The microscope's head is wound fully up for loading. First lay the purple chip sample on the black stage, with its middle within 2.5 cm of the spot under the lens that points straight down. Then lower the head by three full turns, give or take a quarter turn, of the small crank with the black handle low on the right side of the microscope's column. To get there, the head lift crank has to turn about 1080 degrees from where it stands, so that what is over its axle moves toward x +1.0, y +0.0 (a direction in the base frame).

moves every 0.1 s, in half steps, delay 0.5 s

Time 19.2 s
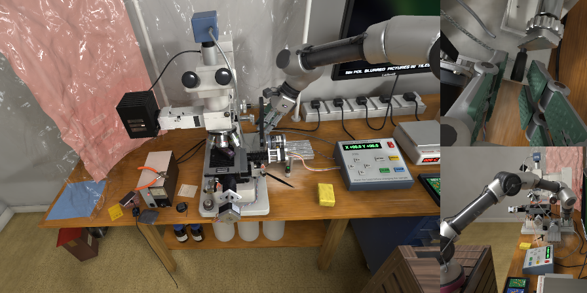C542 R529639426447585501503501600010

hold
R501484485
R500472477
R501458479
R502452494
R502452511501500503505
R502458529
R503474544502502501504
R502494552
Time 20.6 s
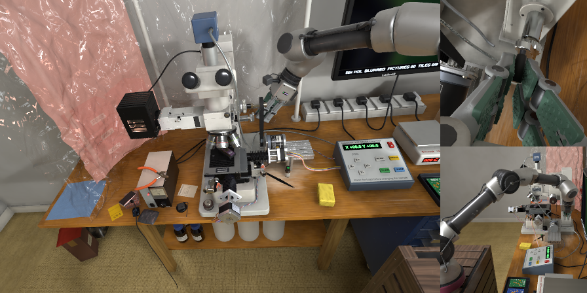C542 R529629431447585500503502600011

R501534468
R500518453
R500496447
R501472451
R501460464
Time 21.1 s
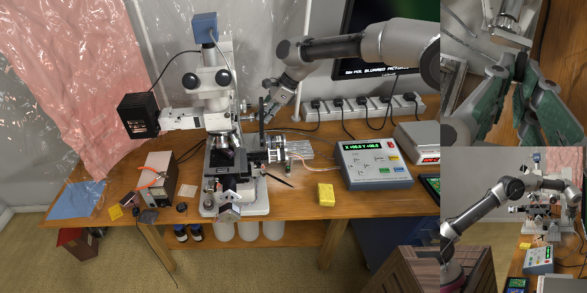C542 R529637434446584502504501600011

R501454481
R501452496
R501454513
R502460529
R504478542
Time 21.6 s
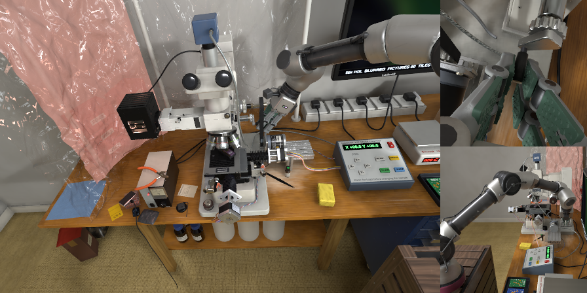C542 R529637424447585501504501600011

R504496548
R503518544
R503532533
R502540518
R501542503
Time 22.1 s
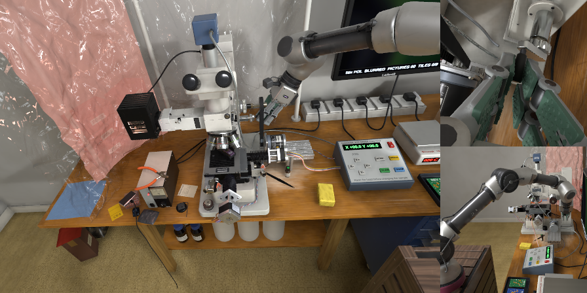C542 R529628427447585501503501600011

R502540484
R501536468
R500516453
R501496445
R500472453
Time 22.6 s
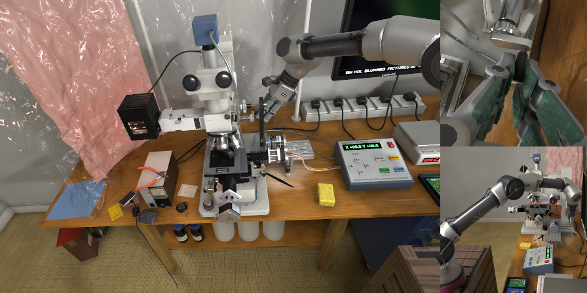C542 R529635434446584501504501600011

R501460464
R501454481
R501452496
R501456513
R502460529
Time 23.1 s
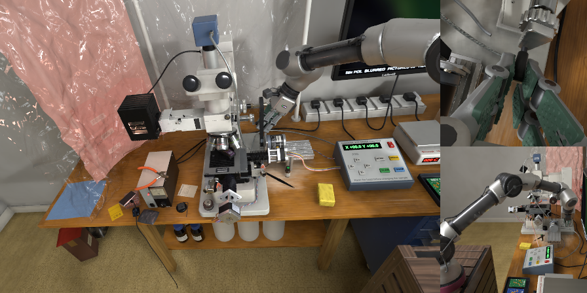C542 R529638425447585501504501600011

R503478544
R503498550
R503522544
R503536533
R503544516
